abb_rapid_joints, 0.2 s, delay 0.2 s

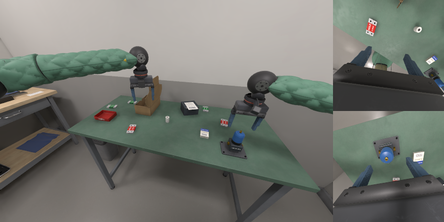R joints -47 95 60 134 101 -96 72, 506 -435 1062, 0 0 -100, 39 92 0, 94. L joints 106 31 -91 104 -76 94 -107, 727 25 1136, 1 0 -100, 0 -100 0, 90. Torso joints 622. Base. Head -9 31. Camera 150 -17 1404, 84 -13 -53, -15 -99 0
T_ROB_R: MoveAbsJ [-47.3,94.9,59.9,133.9,100.6,-96.3,71.5], vmax, fine, tool0;
T_ROB_R: g_MoveTo 94.0;
T_ROB_L: MoveAbsJ [106.3,31.3,-91.0,103.5,-75.6,93.7,-107.3], vmax, fine, tool0;
T_ROB_L: g_MoveTo 90.0;
Set_torso [622.3];
Set_base [0.0,0.0,0.0];
Set_head [-8.6,31.4];

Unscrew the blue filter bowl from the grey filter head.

T_ROB_R: MoveAbsJ [-47.3,95.0,59.9,133.9,100.7,-96.3,71.6], vmax, fine, tool0;
T_ROB_L: MoveAbsJ [105.4,23.7,-90.7,104.8,-75.3,91.6,-98.7], vmax, fine, tool0;
T_ROB_L: g_MoveTo 84.0;
Set_torso [621.3];
Set_base [-0.1,-0.1,0.0];
Set_head [-8.7,31.5];
